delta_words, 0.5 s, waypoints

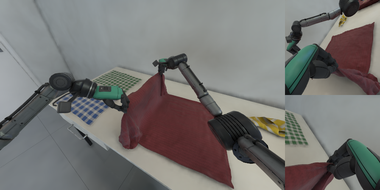R 123 298 617, -7 92 39, -16 -39 91, 0, tips 14 35 123, 21 47 125, 3 47 125, -12 47 122, -28 49 109. L -81 304 270, 28 96 7, -93 29 -24, 0, tips 14 -48 123, 23 -52 125, 4 -52 127, -12 -47 122, -27 -49 109. Base. Head 0 32. Camera 1295, 0 63 77, 100 0 0

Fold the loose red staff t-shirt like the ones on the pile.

R right 0t505532484i498482491m502491495r500500500l500501500 L right 0t506470483i497518491m501512493r500500500l500500500 B500500500
